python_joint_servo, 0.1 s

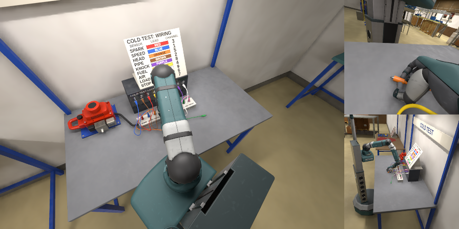R joints 33 65 94 64 -141, 327 -210 -4, -38 -21 -90, -46 89 -1, 3, tips 18 33 107, 18 59 108, 7 43 74. Torso joints 747. Base. Head -46 54. Camera -9 121 849, 42 -42 -80, -71 -70 0
arm.servo_j([0.569, 1.141, 1.635, 1.118, -2.464])
arm.gripper.move(0.003)
arm.move_thumb(0.018, 0.033, 0.107)
arm.move_index(0.018, 0.059, 0.108)
arm.move_middle(0.007, 0.043, 0.074)
torso.move(0.747)
base.move(0.000, 0.000, 0.000)
head.move(-0.795, 0.936)

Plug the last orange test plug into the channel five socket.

arm.servo_j([0.569, 1.143, 1.634, 1.118, -2.463])
arm.gripper.move(0.000)
arm.move_thumb(0.019, 0.044, 0.101)
arm.move_index(0.020, 0.049, 0.102)
arm.move_middle(0.007, 0.043, 0.071)
head.move(-0.794, 0.936)
